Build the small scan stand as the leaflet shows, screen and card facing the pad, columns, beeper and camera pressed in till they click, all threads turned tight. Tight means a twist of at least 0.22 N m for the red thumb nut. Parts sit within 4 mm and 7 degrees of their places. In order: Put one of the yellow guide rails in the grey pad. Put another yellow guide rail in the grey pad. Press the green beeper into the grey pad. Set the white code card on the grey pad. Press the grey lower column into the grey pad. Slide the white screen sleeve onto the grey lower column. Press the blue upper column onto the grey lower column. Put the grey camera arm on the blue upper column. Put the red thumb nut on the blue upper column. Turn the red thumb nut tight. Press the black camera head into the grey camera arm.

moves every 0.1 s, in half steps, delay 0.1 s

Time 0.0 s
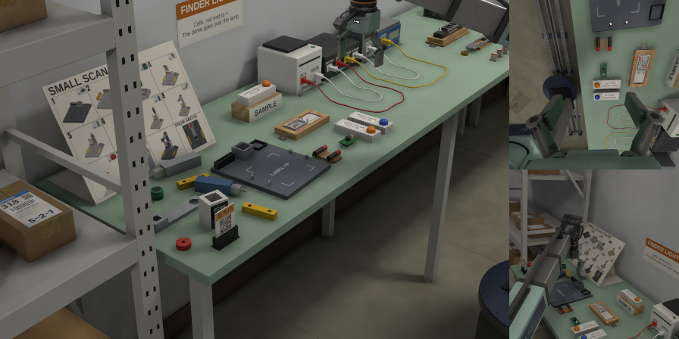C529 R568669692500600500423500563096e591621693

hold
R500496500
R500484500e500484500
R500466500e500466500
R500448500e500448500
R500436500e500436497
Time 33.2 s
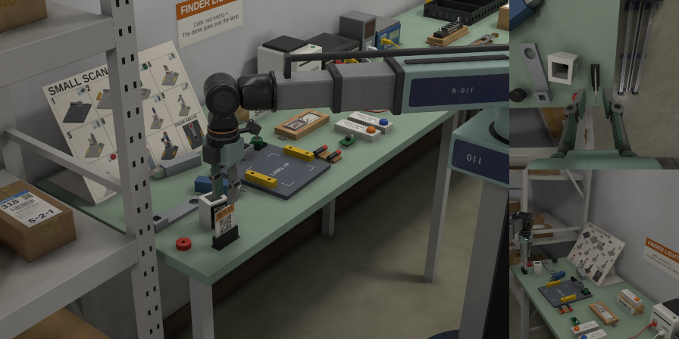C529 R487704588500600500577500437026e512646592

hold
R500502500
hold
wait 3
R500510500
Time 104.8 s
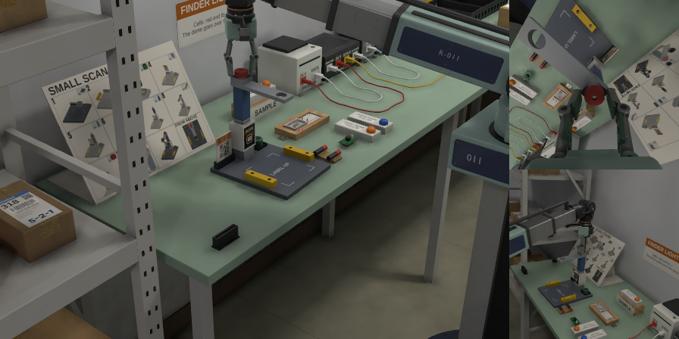C529 R494669681500600501403500474043e517617670

R500500500500448500500
hold
R500500500500496500485
hold
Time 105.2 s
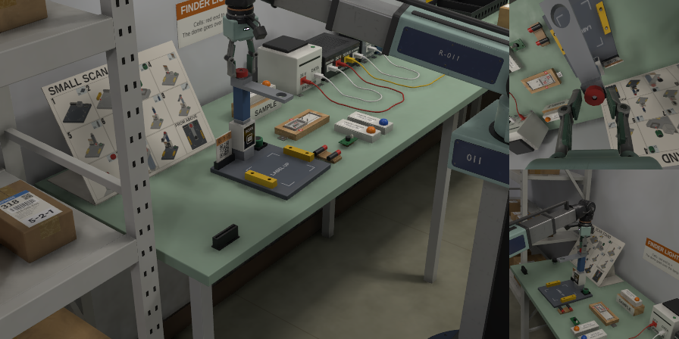C529 R494669681500600501416500445043e517617670

hold
hold
hold
hold
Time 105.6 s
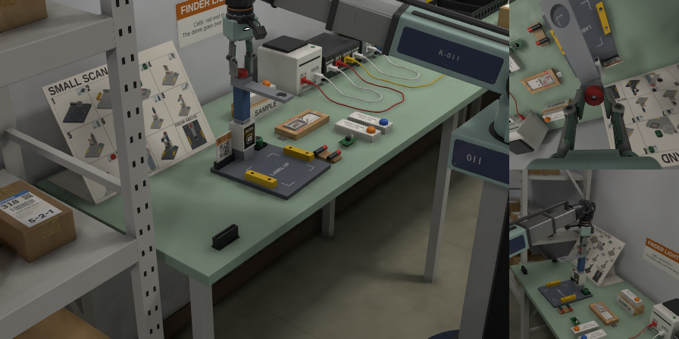C529 R494669680500600500416500445031e517617670

R500500500500508500496
R500500500500544500500
R500500500500586500500
R500500500500618500500
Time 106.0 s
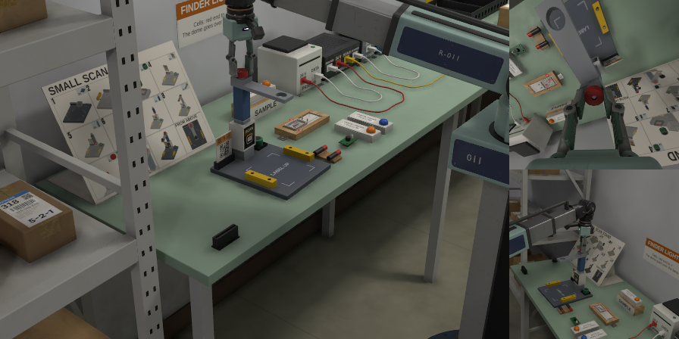C529 R494669680500600501413500450031e516617670

R500500500500632500500
R500500500499636502500
R502500501499638502500
R502500501499638502500
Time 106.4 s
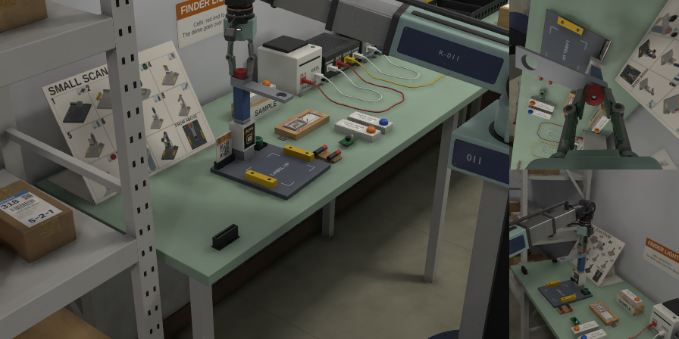C529 R494669680500600500404500528031e516617670

R500500500499638502500
R500500500500638500500
R500500500500638500500
R500500500500638500500
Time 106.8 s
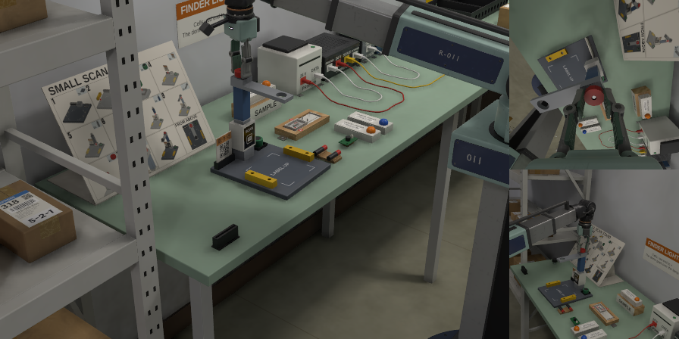C529 R494669680500600500452500588031e516617671

R503500500502638501500
R503500500502638501500
R502500501502638501500
R500500500500638500500
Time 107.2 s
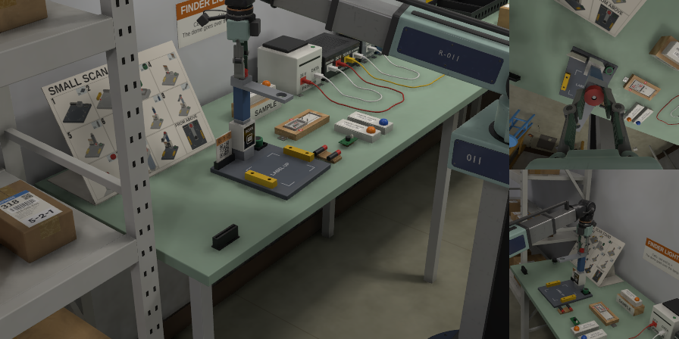C529 R494669680500600500528500596031e516617670

R500500500500638500500
R501500498500636500500
R501498498500636500500
R501498498500638500500
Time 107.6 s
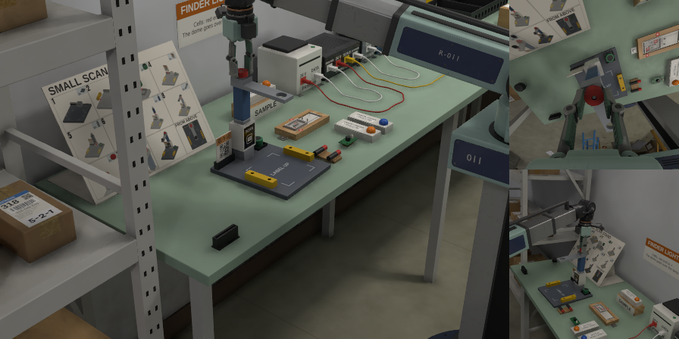C529 R494669681500600500582500557031e516617670

R500498500499638502500
R500498500500638503500
R500498500500638503500
R500498500502638501500
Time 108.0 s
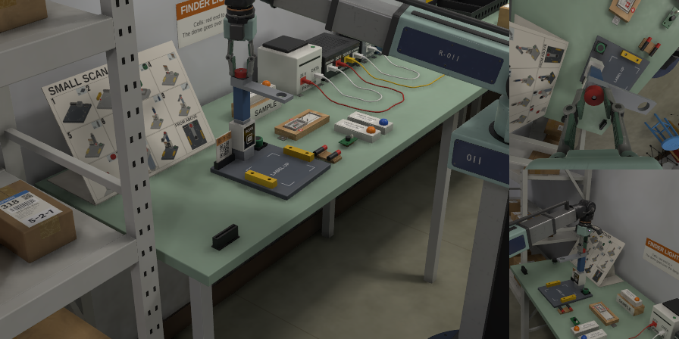C529 R494669681500600500598500482031e516617670

R500498500500638503500
R500498500500638503500
R500498500500638503500
R500498500502638501500
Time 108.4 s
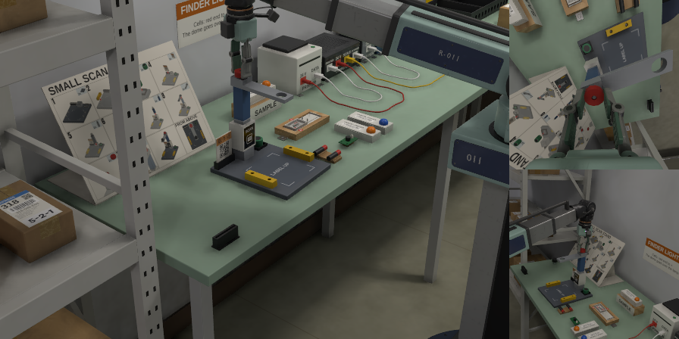C529 R494669680500600500548500412031e516617670

R500498500500630500500
R500498500500594500500
hold
hold
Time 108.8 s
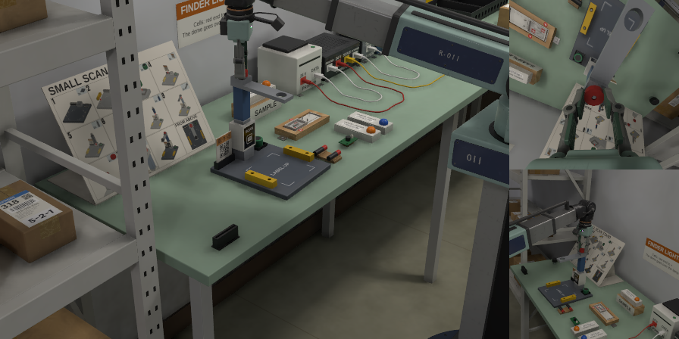C529 R494669681500600500488500401031e516617671

hold
R500498500502502501500
hold
hold
R500498500500500500500
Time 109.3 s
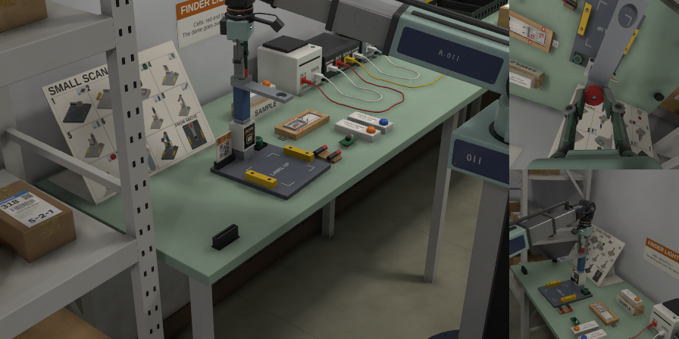C529 R494669680500600500480500402031e516617670

R500498500500500500512
hold
hold
hold
hold
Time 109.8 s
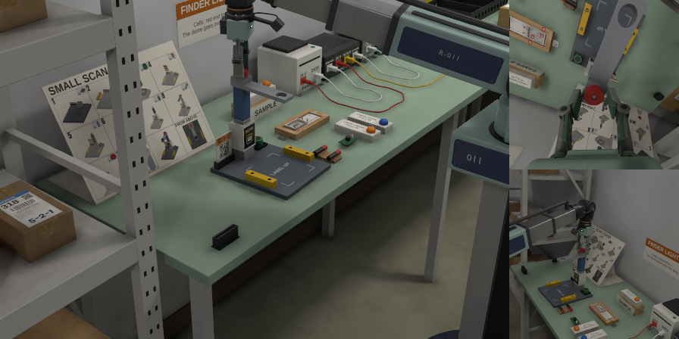C529 R494669680500600500479500402043e516617670

hold
R500500500500476500500
R500500500500434500500
R500500500500396500500
R500500500500372500500
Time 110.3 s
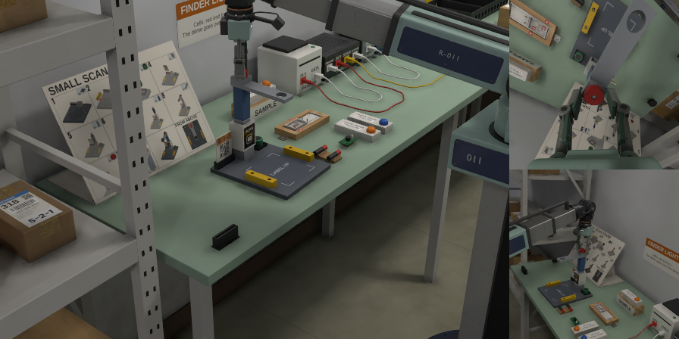C529 R494669680500600500499500400043e516617670

R500500500500366500500
R500500500501362498500
R500500500501362498500
R500500500501362498500
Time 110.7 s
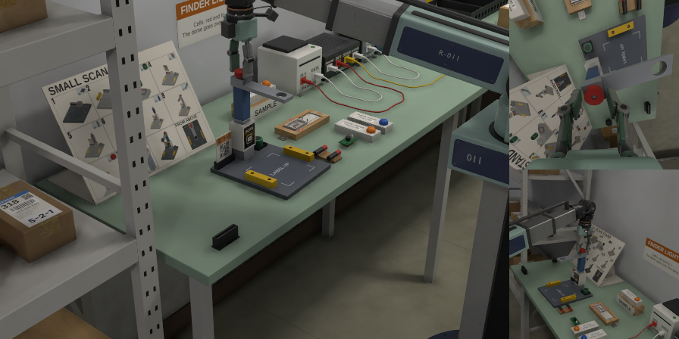C529 R494669680500600500568500427043e516617670

R500500500500364500500
R500500500500364500500
R500500500500362500500
R500500500500362500500
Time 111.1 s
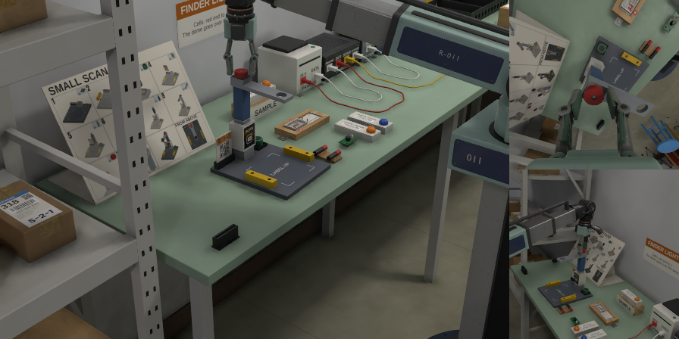C529 R494669680500600500599500487043e516617670

R500500500501362498500
R500500500501362498500
R500500500501362498500
R500500500500362500500
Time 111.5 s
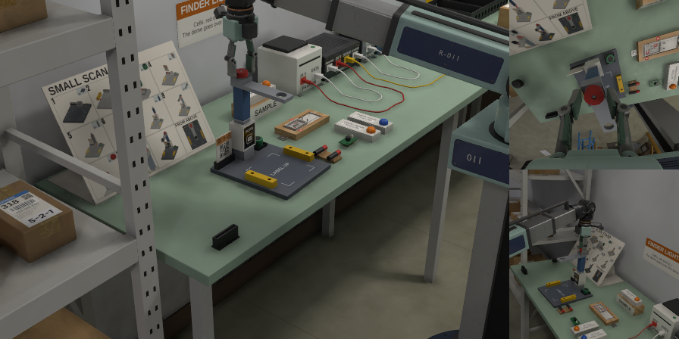C529 R494669680500600501573500568043e517617670

R500500500500364500500
R500500500500364500500
R500500500501362498500
R500500500501362498500
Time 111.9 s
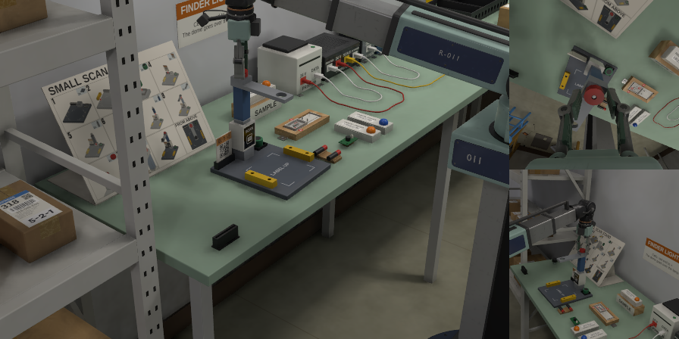C529 R494669680499600500504500600043e517617670

R500500500501362498500
R500500500501362498500
R500500500500362500500
R500500500500362500500
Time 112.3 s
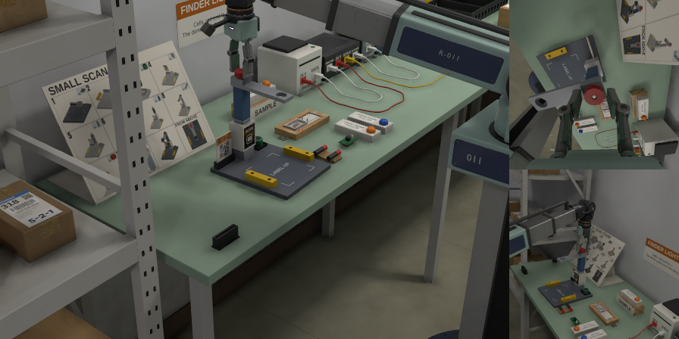C529 R494669680500600501432499573043e516617670

R500500500500364500500
R500500500501364498500
R500500500501362498500
R500500500501362498500
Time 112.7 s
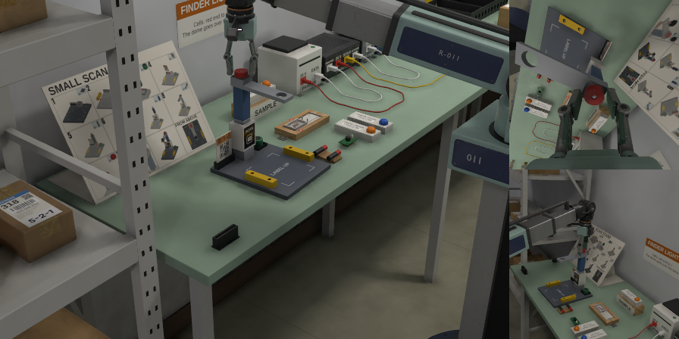C529 R494669681500600500401500513043e517617670

R500500500500386500500
R500500500500428500500
hold
R500500500500490500500
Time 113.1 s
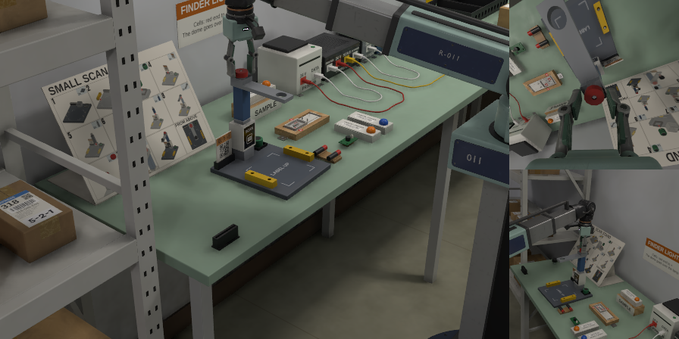C529 R494669680500600501414500449043e516617670

R500500500500498500485
hold
hold
hold
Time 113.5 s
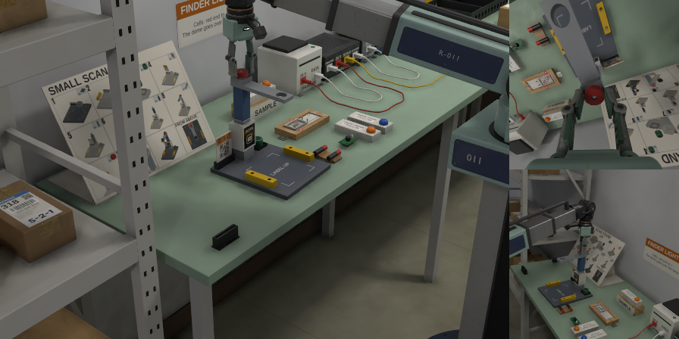C529 R494669680500600501416500445035e516617670

hold
hold
R500500500500524500496
R500500500500566500500
R500500500500604500500
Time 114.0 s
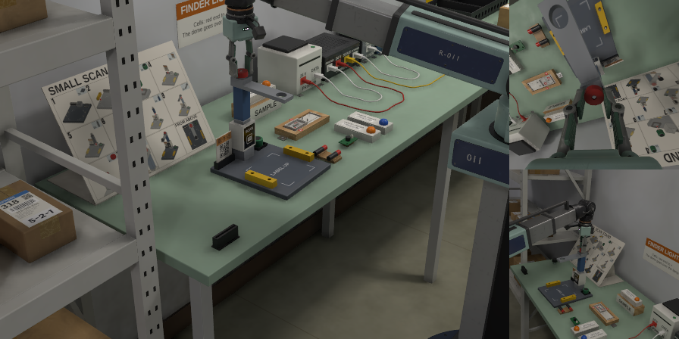C529 R494669680500600500415500447031e516617670

R500500500500628500500
R500500500499634502500
R500500500499638502500
R500500500499638502500
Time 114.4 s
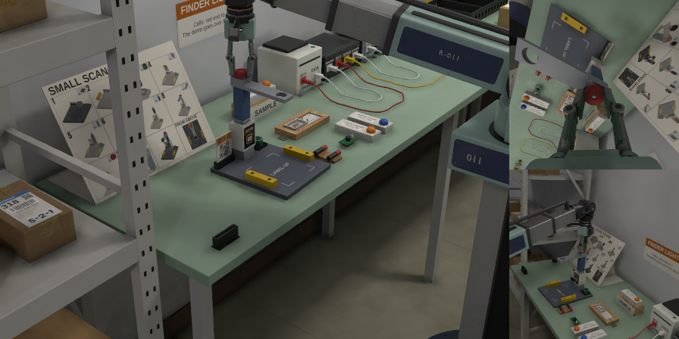C529 R494669680500600501400500508031e516617670

R500500500499638502500
R500500500500638500500
R500500500500638500500
R500500500502638501500
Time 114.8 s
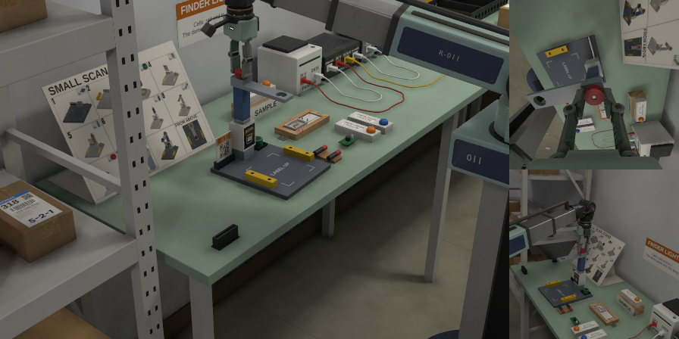C529 R494669680500600500443500582031e516617671

R503500500502636501500
R500500500502636501500
R500498500502638501500
R500498500500638500500
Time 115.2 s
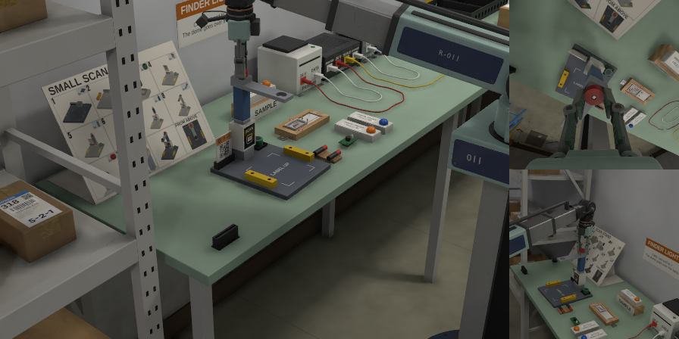C529 R494669680500600500518500598031e516617670

R502498501500638500500
R502498501500638503500
R501498498502638501500
R500498500502638501500
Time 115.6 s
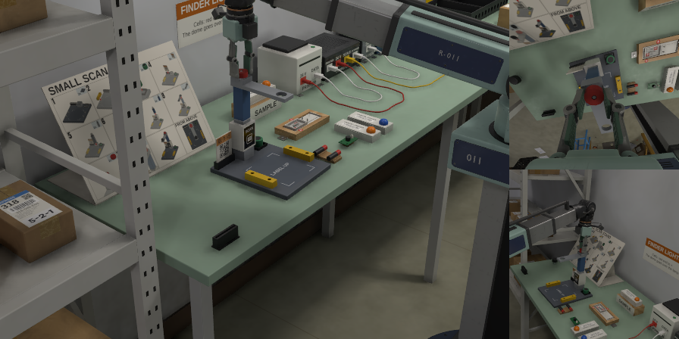C529 R494669681500600500582500557031e516617671

R500498500500638500500
R500498500499638502500
R500498500499638502500
R501498498500638503500
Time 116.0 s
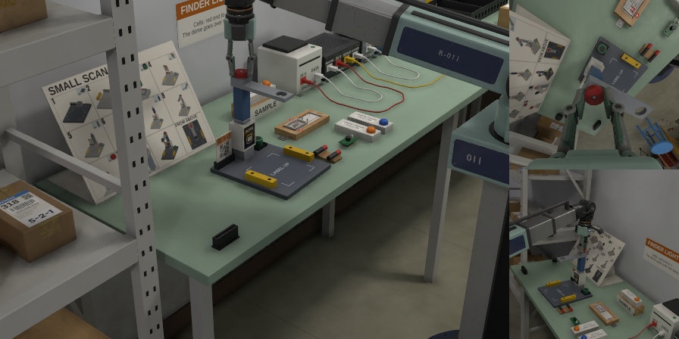C529 R494669681500600500600500492031e516617670

R500498500500636503500
R500498500500636503500
R500498500499638502500
R500498500500638500500
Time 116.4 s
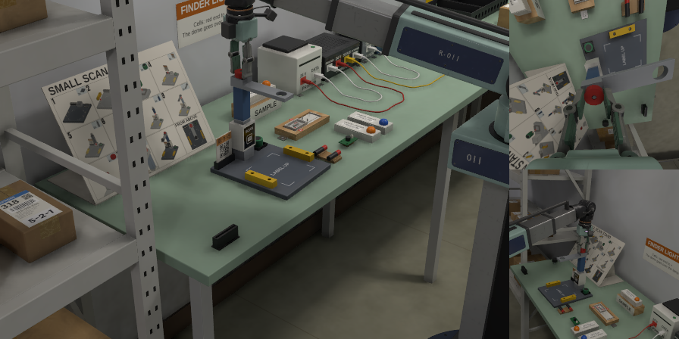C529 R494669680500600500565500424031e516617670

R500498500500638500500
R501498498502614501500
R501498498502572501500
hold
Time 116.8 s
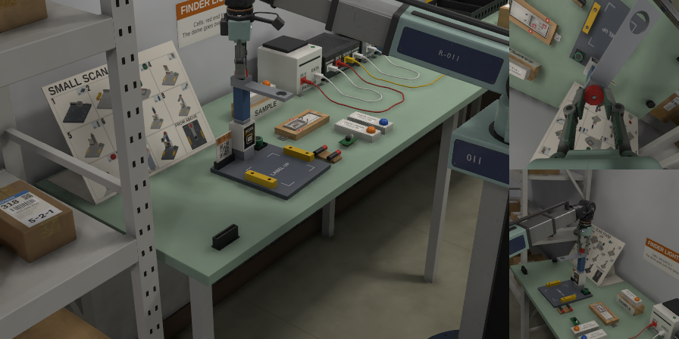C529 R494669680500600500494500400031e516617670

R500498500500510500500
hold
hold
R500498500500500500512
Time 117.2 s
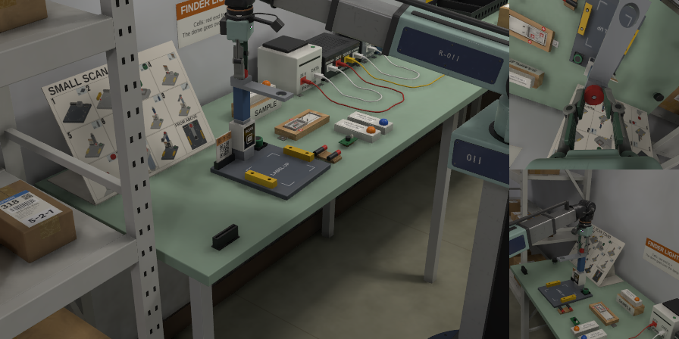C529 R494669680500600500480500402031e516617670

hold
hold
hold
R500500500500492500500
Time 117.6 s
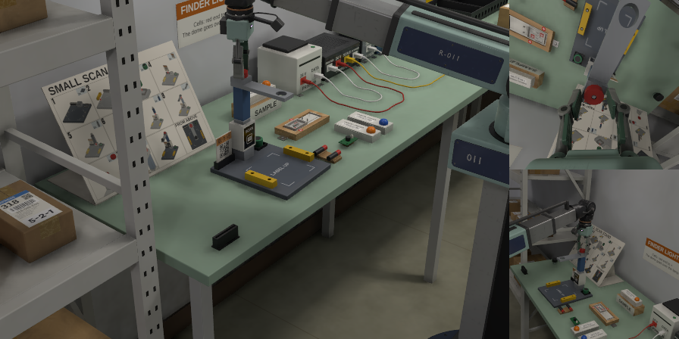C529 R494669680500600500480500402043e516617670

R502500501500456500500
R502500501500414500500
R500500500500382500500
R500500500500368500500
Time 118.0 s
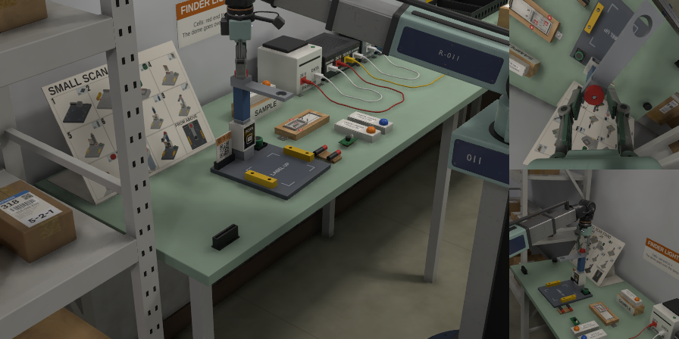C529 R494669681500600500500500400043e516617671

R500500500500364500500
R500500500500364500500
R500500500501362498500
R500500500501362498500
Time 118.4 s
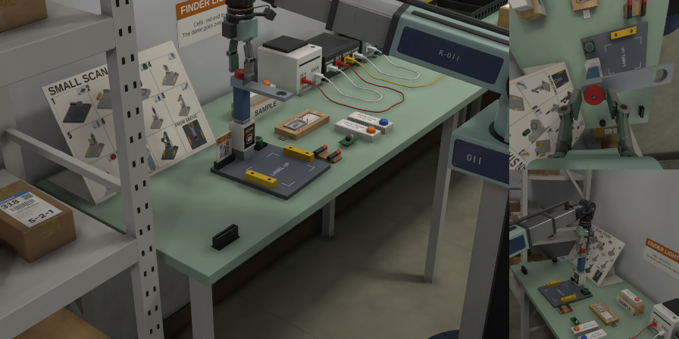C529 R494669681500600500575500434043e517617671

R500500500501362498500
R500500500500362500500
R500500500500362500500
R500500500500362500500
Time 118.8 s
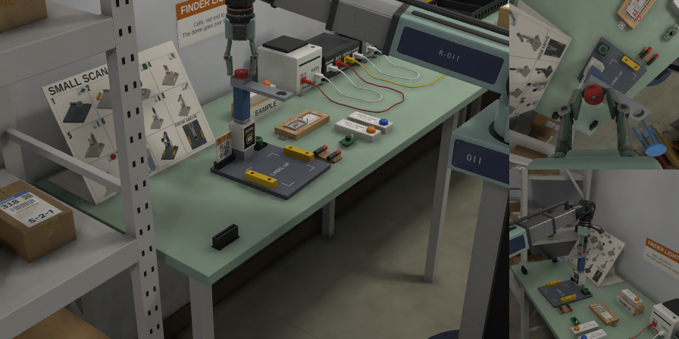C529 R494669681500600501600500507043e516617670

R500500500500364500500
R500500500500364500500
R500500500501364498500
R500500500501362498500
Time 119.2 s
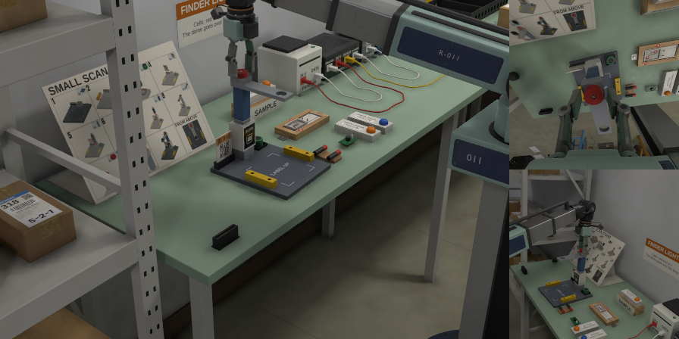C529 R494669681500600500573500569043e517617671

R500500500501362498500
R500500500500362500500
R500500500500362500500
R500500500500370500500
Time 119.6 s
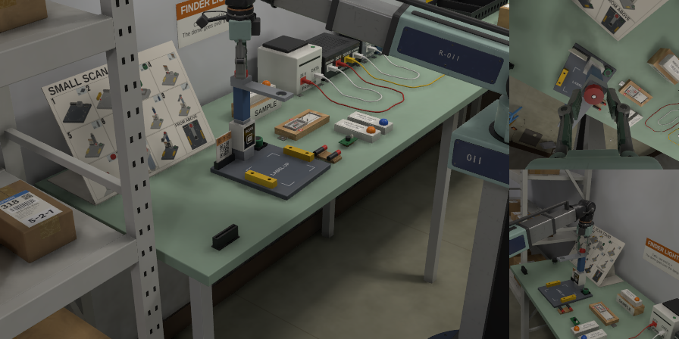C529 R494669681500600500503500600043e517617670

R500500500501406498500
R500500500501448498500
hold
R500500500500496500485
